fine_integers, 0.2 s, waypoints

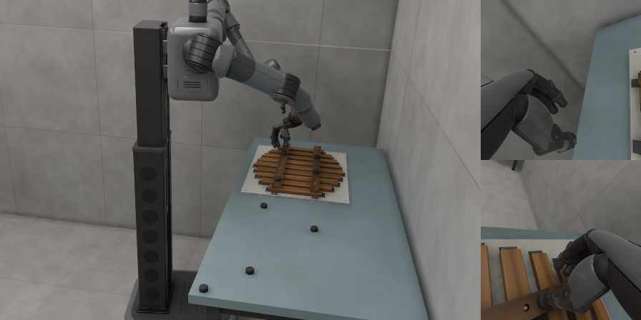R 382 218 68, 0 0 -100, -58 81 0, 30, tips 17 23 123, 26 70 124, 6 70 124, -13 40 66. L 432 433 164, 0 -1 -100, -86 -50 1, 40, tips 17 -18 124, 26 -75 124, 6 -75 125, -13 -40 66. Base. Camera 188 -1777 814, 1 93 -38, 100 0 4
38221,21769,6777,9584,-29917,-74,3038,1679,2333,12315,2562,6992,12436,560,7048,12432,-1312,4030,6633,43151,43255,16431,27173,-15628,-7,4039,1654,-1818,12365,2611,-7509,12427,560,-7504,12464,-1310,-4012,6642,0,0,0

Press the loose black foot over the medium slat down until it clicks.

38217,21615,5429,9606,-29908,-79,2979,1680,2385,12333,2522,6920,12433,560,6989,12427,-1325,4016,6622,43195,43290,16351,27167,-15623,-17,3969,1648,-1837,12365,2603,-7517,12425,560,-7557,12462,-1314,-4011,6652,-7,-1,0
